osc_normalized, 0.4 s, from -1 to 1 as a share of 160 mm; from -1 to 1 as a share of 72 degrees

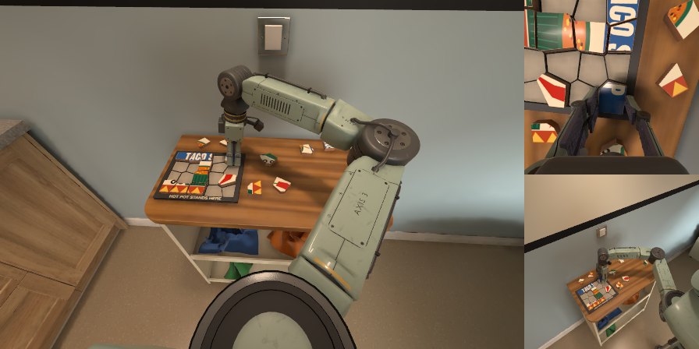R 713 161 885, -3 12 -99, 99 17 0, 43. Base. Camera 234 9 1341, 66 8 -75, 12 -99 0

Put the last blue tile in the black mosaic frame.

[0.001, -0.001, 0.000, 0.000, 0.000, 0.000, 0.03, 0.000, 0.000, 0.000]
